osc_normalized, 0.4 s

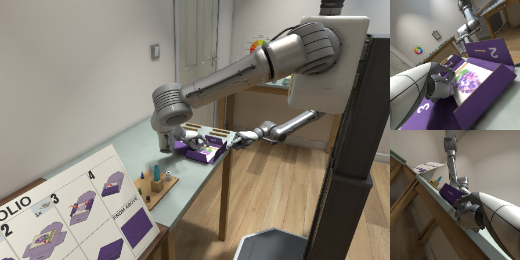R 351 -110 777, 43 47 -77, 52 57 64, 0, tips 27 86 102, 33 115 132, 5 43 70, -11 41 63. L 507 2 797, -7 -22 -97, 29 93 -23, 0, tips 27 -86 101, 30 -123 129, 5 -43 69, -10 -41 63. Base. Camera 61 962 1398, 39 -82 -41, -90 -43 1

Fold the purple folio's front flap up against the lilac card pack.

[0.083, -0.006, 0.014, 0.000, 0.000, 0.000, 1.00, 0.000, 0.000, 0.000, -0.012, 0.016, -0.006, 0.000, 0.000, 0.000, 0.000, 0.000, 0.000, 0.000, 0.000, 0.000, 0.000, 0.000, 0.000, 1.00, 0.000, 0.000, 0.000, -0.001, 0.026, 0.006, 0.000, 0.000, 0.000, 0.000, 0.000, 0.000, 0.000, 0.000, 0.000]
